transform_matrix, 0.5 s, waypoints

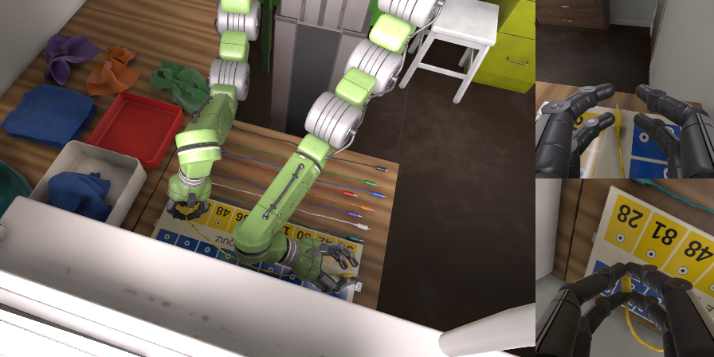R 555 -187 125, 17 -23 -96, -40 88 -28, 0, tips 18 -5 147, 18 7 147, -18 11 147, -18 -7 147. L 587 230 109, -11 88 -47, 99 12 0, 22, tips 18 19 147, 18 -19 147, -18 -19 147, -18 19 147. Base. Camera 845 95 942, -47 -12 -88, -29 96 2
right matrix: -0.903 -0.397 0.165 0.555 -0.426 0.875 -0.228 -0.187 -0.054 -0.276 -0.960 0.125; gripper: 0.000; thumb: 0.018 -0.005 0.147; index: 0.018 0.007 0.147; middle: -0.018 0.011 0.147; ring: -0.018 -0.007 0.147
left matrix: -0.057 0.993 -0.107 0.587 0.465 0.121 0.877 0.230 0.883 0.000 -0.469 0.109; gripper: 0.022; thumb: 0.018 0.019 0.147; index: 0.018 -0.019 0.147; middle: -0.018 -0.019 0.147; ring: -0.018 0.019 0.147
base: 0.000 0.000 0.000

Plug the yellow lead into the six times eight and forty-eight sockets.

right matrix: -0.903 -0.396 0.164 0.555 -0.426 0.876 -0.228 -0.186 -0.054 -0.276 -0.960 0.124; thumb: 0.018 -0.001 0.146; index: 0.018 0.000 0.144; middle: -0.018 0.004 0.145; ring: -0.018 -0.001 0.144
left matrix: -0.096 0.978 -0.183 0.579 0.457 0.207 0.865 0.231 0.884 -0.001 -0.467 0.069; gripper: 0.006; thumb: 0.018 0.013 0.146; index: 0.018 -0.012 0.145; middle: -0.018 -0.012 0.145; ring: -0.018 0.012 0.145
